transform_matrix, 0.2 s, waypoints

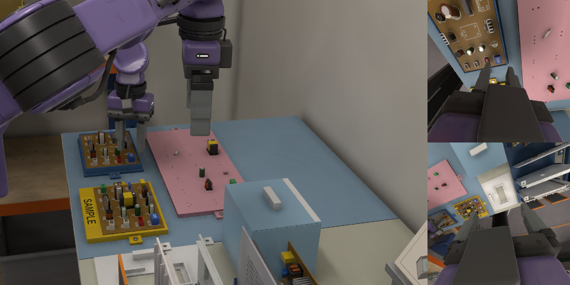R 413 -240 1115, 0 0 -100, -28 -96 0, 94. L 411 176 866, -1 0 -100, 87 -50 -1, 36. Base. Camera 106 -1045 1484, 35 83 -44, 93 -36 4
right matrix: 0.960 -0.279 0.000 0.413 -0.279 -0.960 -0.001 -0.240 0.001 0.001 -1.000 1.115; gripper: 0.094
left matrix: 0.496 0.868 -0.006 0.411 0.868 -0.496 0.001 0.176 -0.002 -0.005 -1.000 0.866; gripper: 0.036
base: 0.000 0.000 0.000

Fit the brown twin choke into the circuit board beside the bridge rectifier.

right matrix: 0.960 -0.279 0.000 0.413 -0.279 -0.960 0.000 -0.240 0.000 0.000 -1.000 1.115
left matrix: 0.859 0.511 -0.005 0.471 0.511 -0.859 0.004 0.109 -0.002 -0.006 -1.000 0.865
